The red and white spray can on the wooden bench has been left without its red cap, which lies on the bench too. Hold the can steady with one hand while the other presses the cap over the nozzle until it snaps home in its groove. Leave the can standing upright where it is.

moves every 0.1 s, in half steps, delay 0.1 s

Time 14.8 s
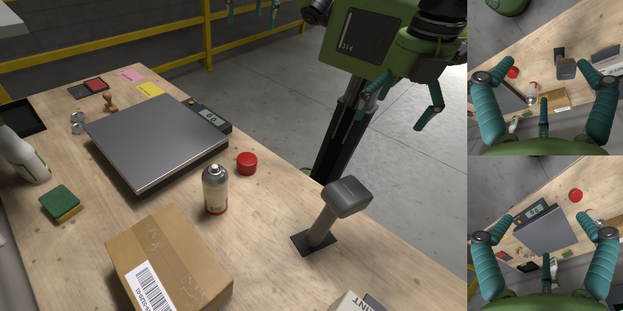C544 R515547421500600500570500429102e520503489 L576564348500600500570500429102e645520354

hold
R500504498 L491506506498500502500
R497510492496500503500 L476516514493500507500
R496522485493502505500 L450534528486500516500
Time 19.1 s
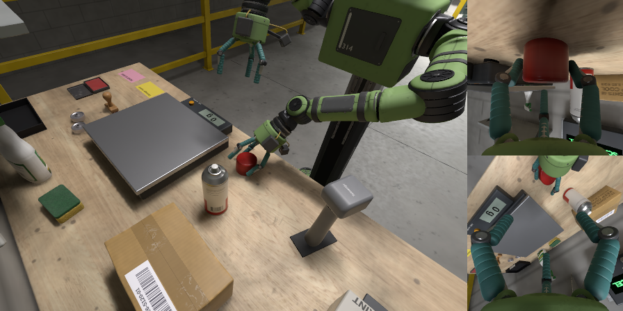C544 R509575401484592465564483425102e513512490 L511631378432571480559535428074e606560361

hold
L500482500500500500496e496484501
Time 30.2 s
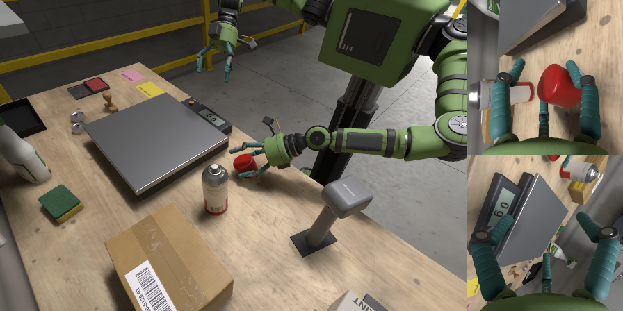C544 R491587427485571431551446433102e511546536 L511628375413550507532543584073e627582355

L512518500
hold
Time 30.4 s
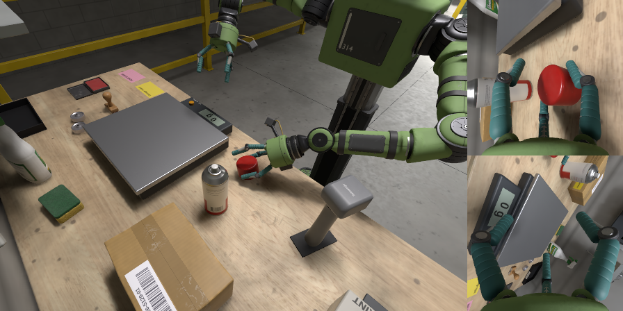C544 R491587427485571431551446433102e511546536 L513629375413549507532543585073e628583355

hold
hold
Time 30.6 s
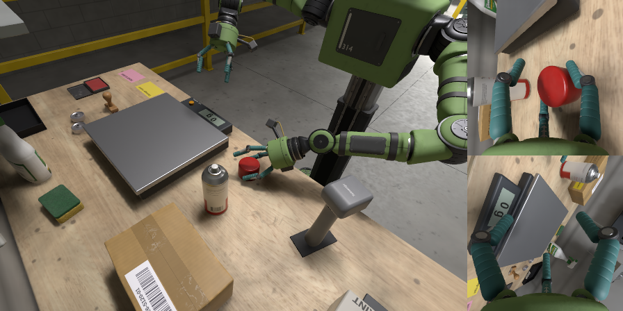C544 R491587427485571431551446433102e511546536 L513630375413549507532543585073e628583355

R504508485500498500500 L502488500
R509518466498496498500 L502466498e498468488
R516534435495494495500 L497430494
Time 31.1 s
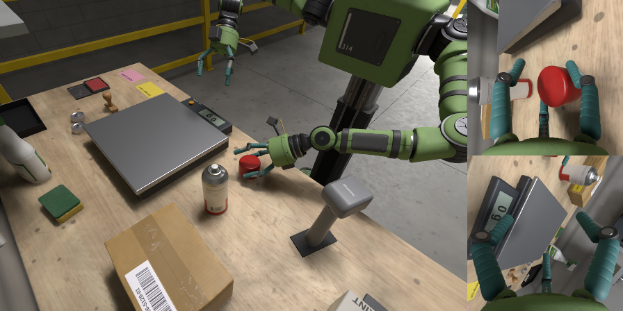C544 R492590422487570430552444435102e508544529 L513624375414550507532543584073e628577353

R528562382489492492500e462486387 L482370477e489398482
R529562378487494492500e465498380 L474370466
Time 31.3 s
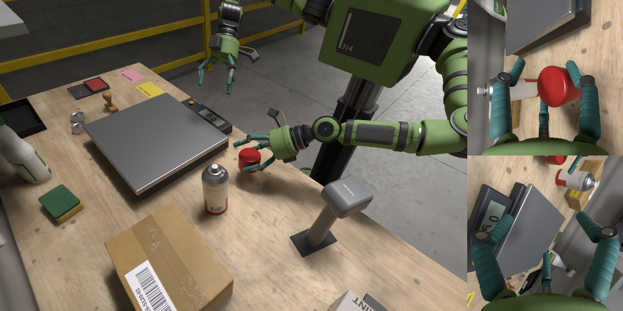C544 R494595413490568427552441438102e505543521 L512614373413550507531543585073e628570351

R529564378485494492500e471512379 L466374455500496500500
R527564378483496493500 L458384442
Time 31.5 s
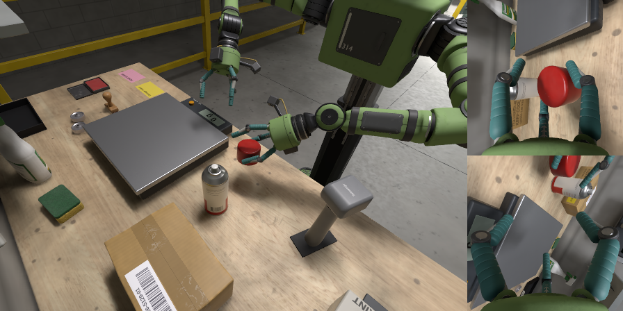C544 R496600404493566425552438440102e502543511 L510604371413550506531543585073e626561350

R525564379481498493500 L449396431500494500500
R523564379479502493500 L438414419500494500500
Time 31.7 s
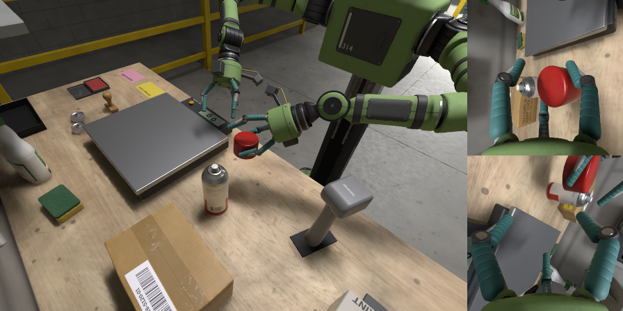C544 R498605394495563422551435444102e501546502 L507595366413550505530543585073e624553351

R521566379477504496500 L433434407500492500500
R517562388475508496500 L430460406500492500500
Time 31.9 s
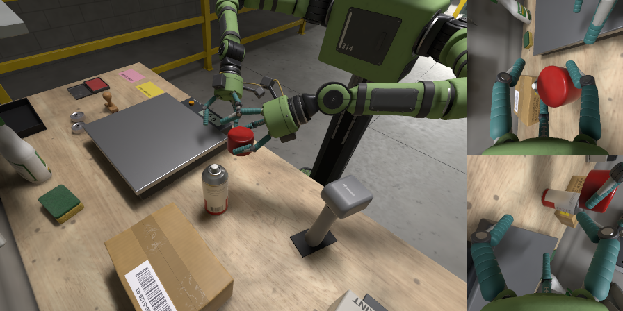C544 R500610385496559419550431447102e500553495 L503589360414550504529543586073e620549353

R512556399475510498500 L435484411500492500500
R506544424478510500500 L451504431500494500500
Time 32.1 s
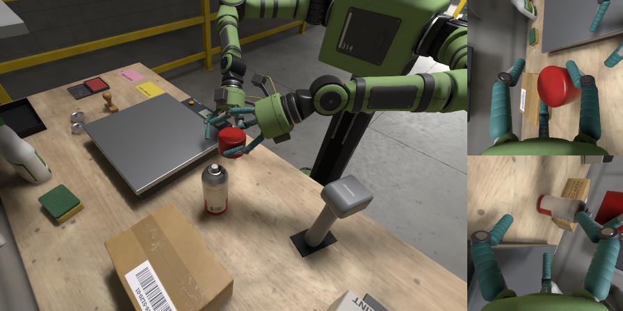C544 R502614376496554416548427451102e501563489 L497585352413550502527543586073e615550355

R502530447484510501500 L466512453
R500518472 L482510475
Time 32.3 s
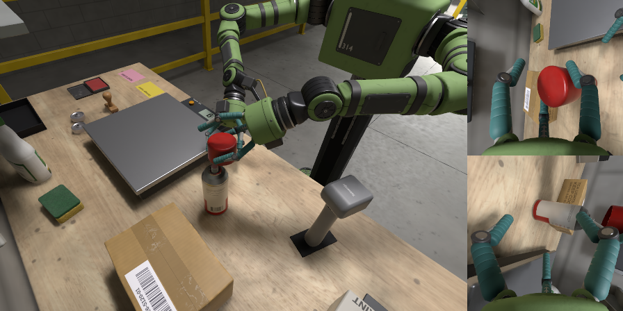C544 R503618370494549413547424454102e503571486 L493586347414550500525543587073e611553357

R498506488494504501500 L492506489
R499502496
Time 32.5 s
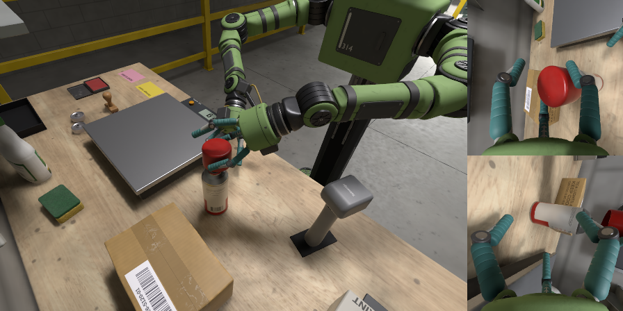C544 R503619367492547412546423455102e504574485 L492586345413550500525543587073e610554358

hold
hold
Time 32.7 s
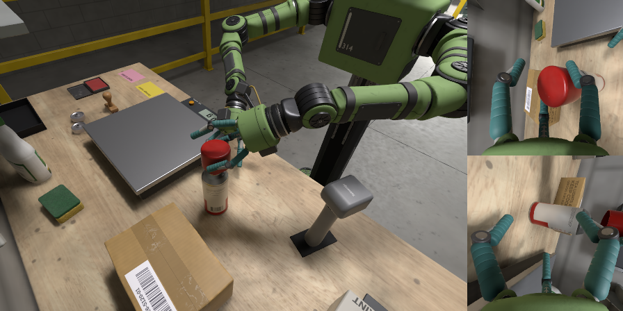C544 R503619367491546412546423456102e504574485 L491587345413550500525543587073e609555358

hold
R498502486498502500500 L500504500
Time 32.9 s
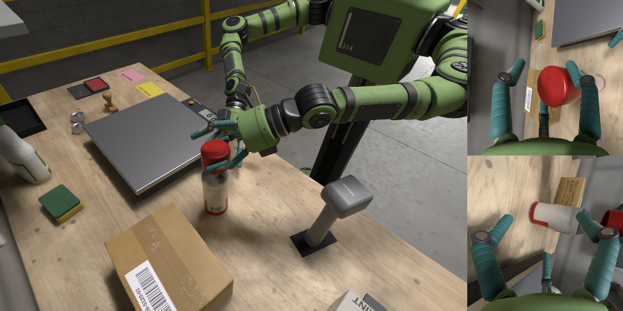C544 R503620367491546412546423456102e504574485 L491587344413550500525543587073e609555358

R496506472496502501500e511524478 L498508500
R491512445492504501500e521540456 L496516499
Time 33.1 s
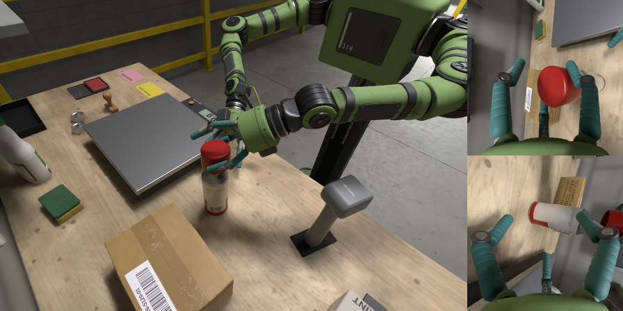C544 R502620366491545411546423456102e504575484 L491587345413550500525543587073e609555358

R486516423490506502500e534554436 L496522499
R483520406488508502500e546558420 L494526499
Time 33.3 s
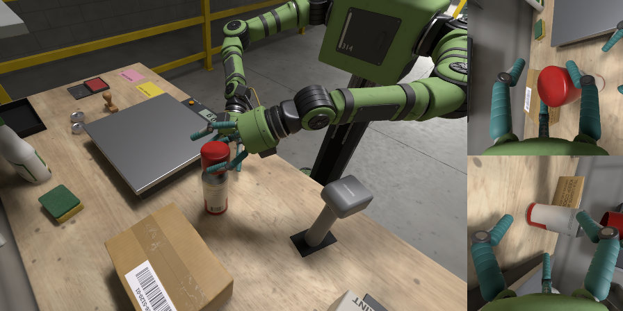C544 R502621361490543410546422458102e506579480 L491588344413550500525543587073e609556358

R480520402488508502500e555556410 L496528499
R483520406488508502500 L496528501
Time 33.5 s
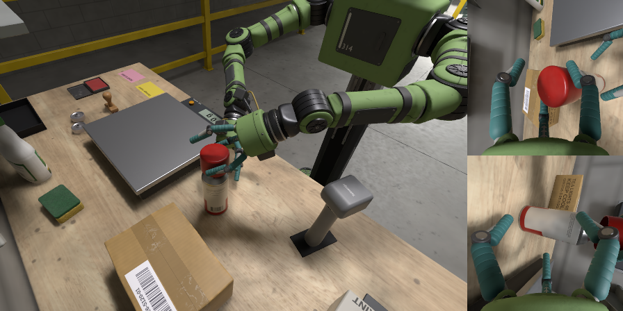C544 R500622353488540409545421459102e510583473 L491591344413550500525543587074e608557359

R483518416488508502500 L498524500
R488514435490506502500 L498516502500500500505
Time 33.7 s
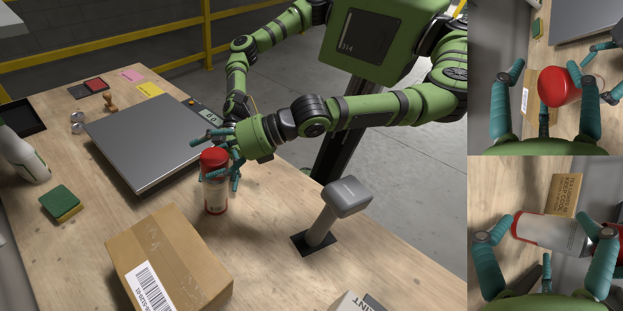C544 R499624346486537408545420461102e515586466 L490593344413550500525543587075e608558359

R491510455 L500512500
R496506474496504501500
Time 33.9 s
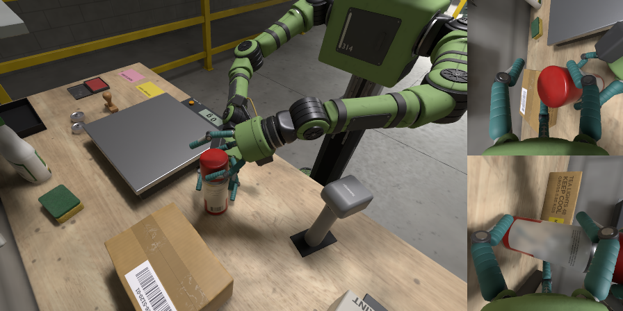C544 R498625341485535408544419462102e518587461 L490594344413550500525543587075e608559359

L500504500
hold
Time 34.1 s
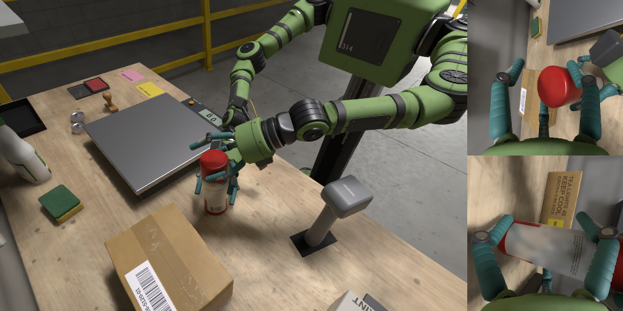C544 R498625340484534407544419462102e519587459 L490594344413550500525543587075e608559359

R498500500500500500483
hold
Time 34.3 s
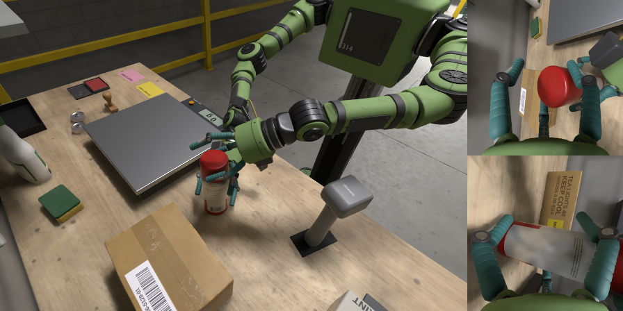C544 R498625340484534407544419462102e519587459 L490594344413550500525543587075e608559359

hold
hold
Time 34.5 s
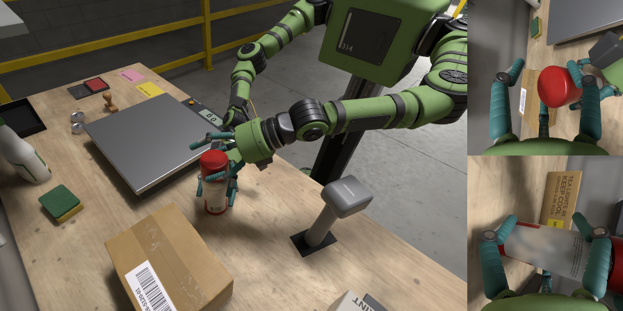C544 R498625340484534407544419462091e519587459 L490594344413550500525543587075e608559359

hold
hold
R500500500500500502493 L500502502500500500490
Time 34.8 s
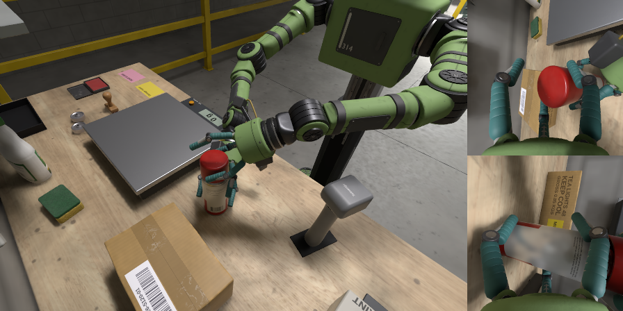C544 R498625340484534407544419462090e519587459 L490594344413550500525543587075e608559359

R500500500500500502504 L500506502
L498510502
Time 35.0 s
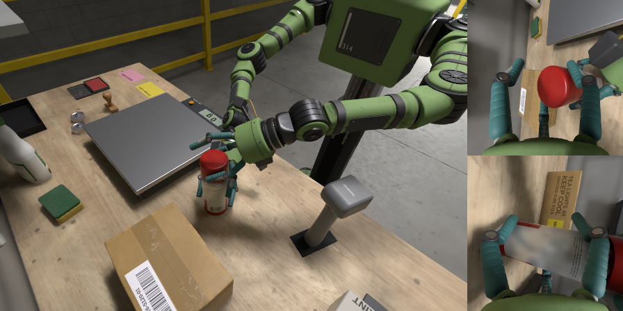C544 R498625340484534407544419462090e519587459 L490594344413550500525543587075e608559359

L500514502
L498516500
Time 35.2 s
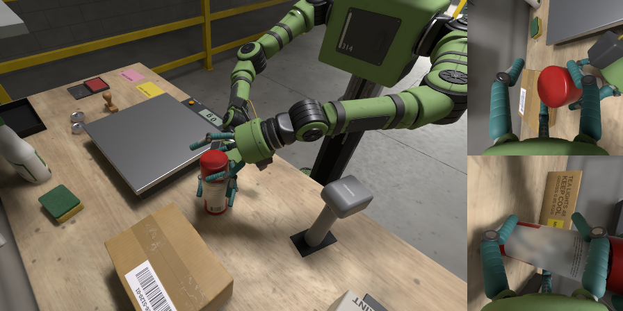C544 R498625340484534407544419462090e519587459 L490595345413550500525543587075e608560359

L500516500
L500516500
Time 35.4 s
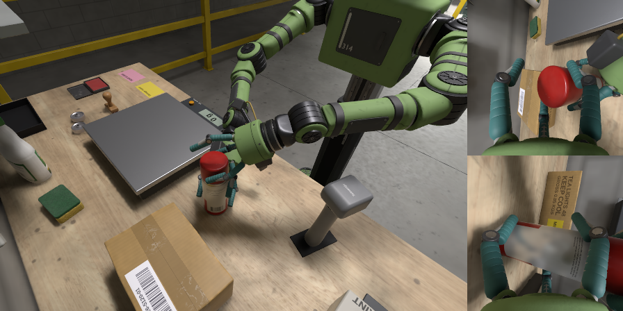C544 R498625340484534407544419462090e519587459 L490597345414550500525543587075e608561360

L500516500
R500500500 L500520500
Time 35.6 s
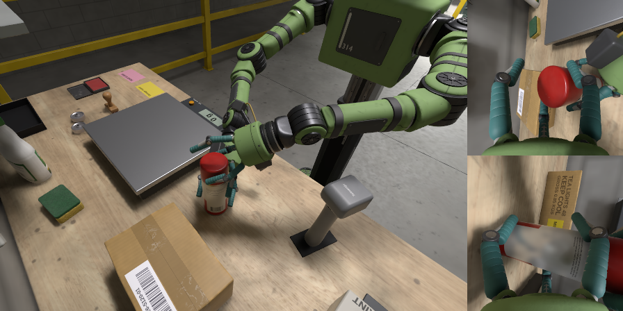C544 R498625340484534407544419462090e519587459 L490597345413550500525543587075e608561360

L500526500
L500530500
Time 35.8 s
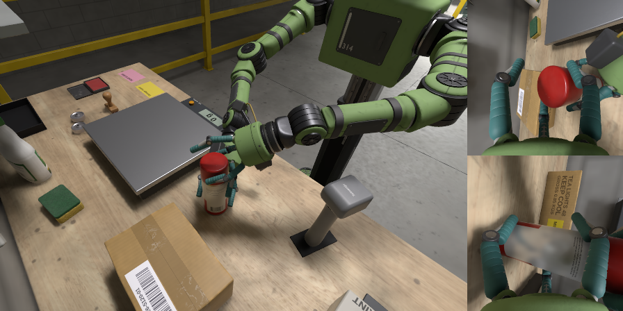C544 R498625340484534407544419462090e519587459 L490597345413549500524543587075e607561360

L500536500
L500540500
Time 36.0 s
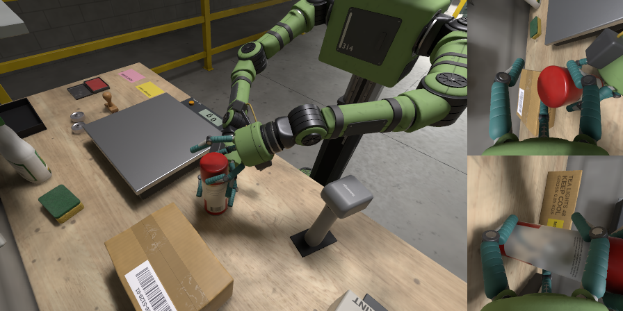C544 R498625340484534407544419462090e519586459 L490597345413549500524543587075e607562360

R498502498500500500500 L498502498500500498500
L498502500
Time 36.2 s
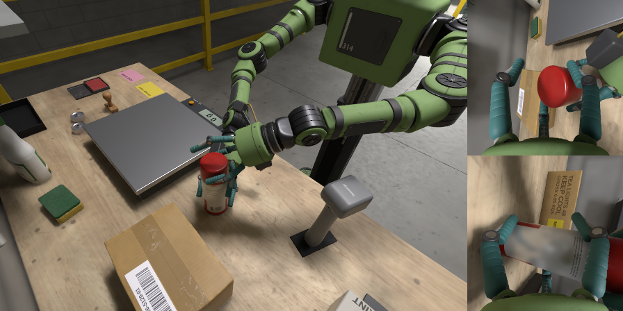C544 R498625340484534407544419462090e519586458 L490597345412548500524544587075e607562360

hold
hold
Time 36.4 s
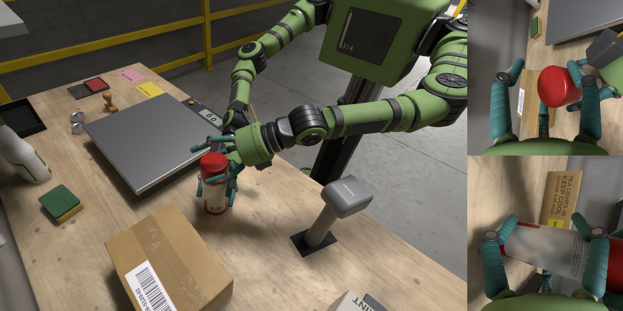C544 R498625340484534407544419462090e519587459 L490597345413549500524544587075e608561360

hold
hold
R498502498500500500490 L500502500500500498515
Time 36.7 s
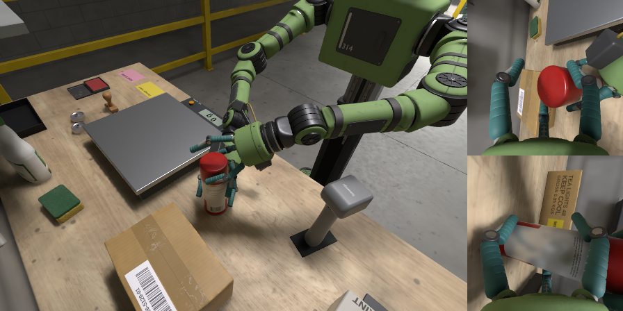C544 R498625340484534408544419462090e519587459 L490597345413549500524544587075e608561360

hold
hold
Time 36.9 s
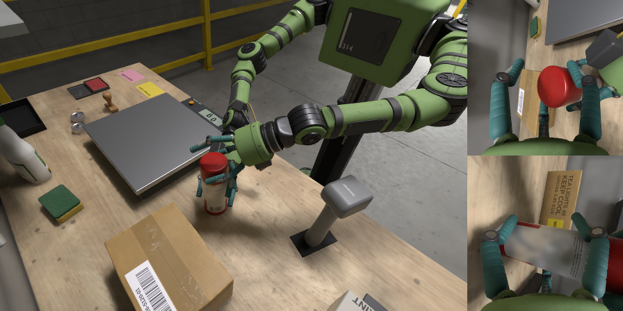C544 R497625340484534408544419462090e519587459 L490597345413550500524543587086e608561360

L500500498
R500502500 L502494500
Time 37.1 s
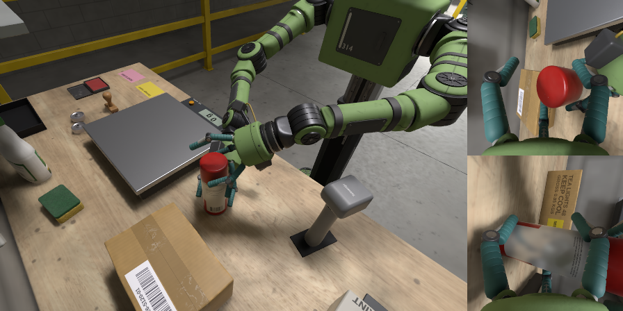C544 R497625340484534408544419462090e519587459 L490597345413550499525543587090e607561360

L506472499
L514450498500500500495
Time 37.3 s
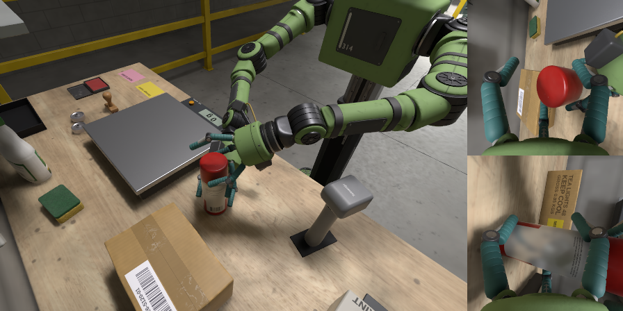C544 R497625340484534408544419462090e519587459 L490597345413550500525543587090e608560359

L530436499
L538442500
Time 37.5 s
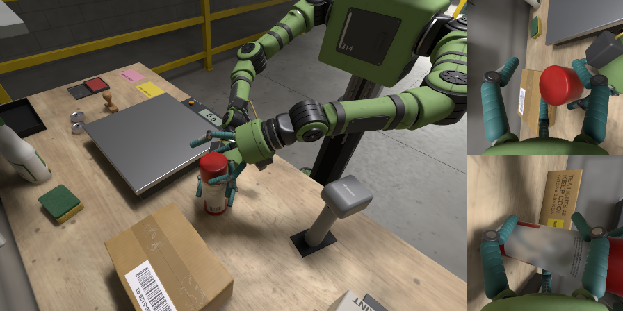C544 R497625340484534408544419462090e519587459 L491593345413550499524544587087e610557358

L532462499
hold
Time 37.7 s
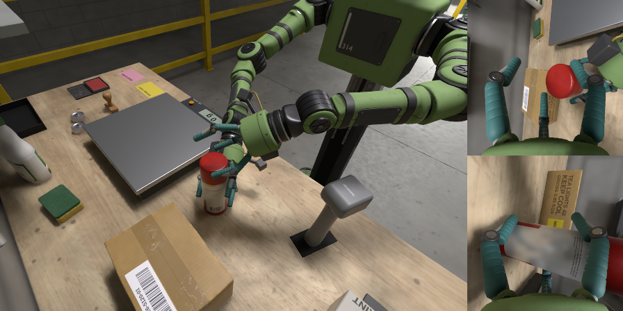C544 R497625340484534408544419462090e519587459 L494588345413550499524544587085e614554356

hold
L500498500500500500460
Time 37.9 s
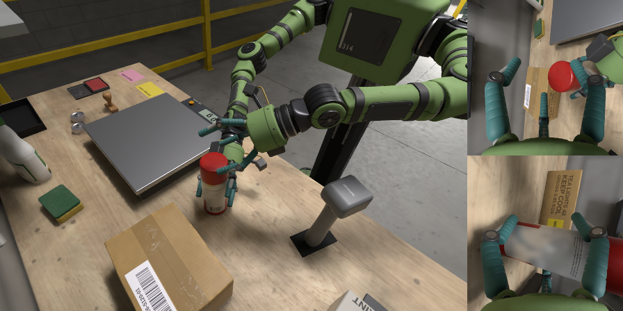C544 R497625340484534408544419462090e519587459 L496587345413550499525544587085e614553355

L500500500500500500460
L500500500500500500460
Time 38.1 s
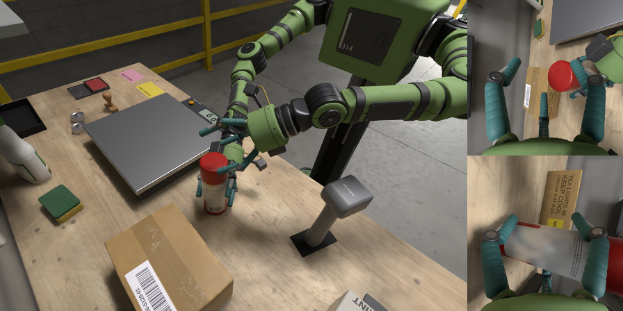C544 R497625340484534408544419462090e519587459 L496586345413550499525544587079e614553355

L500500500500500500460
L500500500500500500461
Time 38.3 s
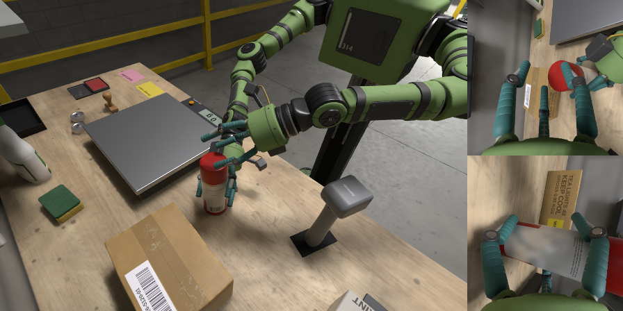C544 R497625340484534408544419462090e519587459 L496586345413550499525544587039e614553355

hold
hold
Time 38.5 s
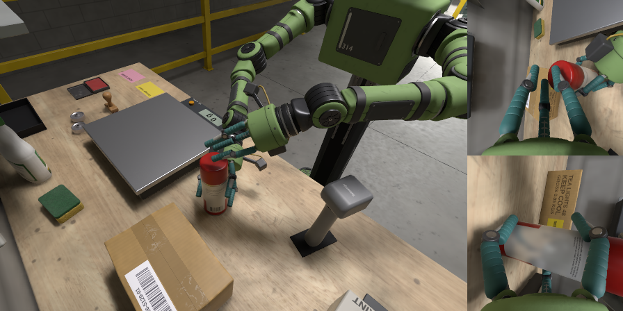C544 R497625340484534408544419462090e519587459 L496586345413550499525544587006e615553355

hold
L500504500
